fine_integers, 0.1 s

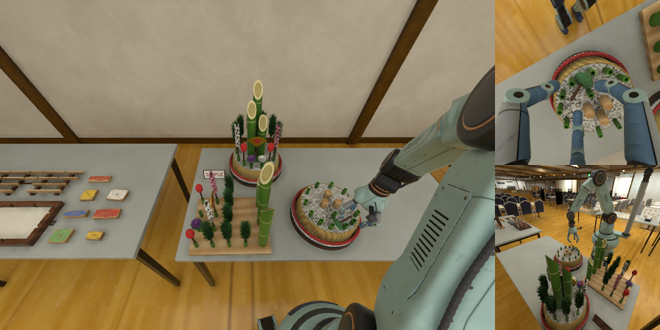R 306 -226 204, -3 13 -99, 91 41 3, 61, tips 0 -39 147, 33 19 146, -33 19 146. Base. Camera 49 197 817, 67 -11 -73, -16 -99 0
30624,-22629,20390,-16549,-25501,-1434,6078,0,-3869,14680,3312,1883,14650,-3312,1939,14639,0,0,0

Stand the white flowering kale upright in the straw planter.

30949,-22180,22015,-18218,-25839,336,3659,0,-2525,14684,2199,1246,14654,-2247,1301,14642,1,-1,1
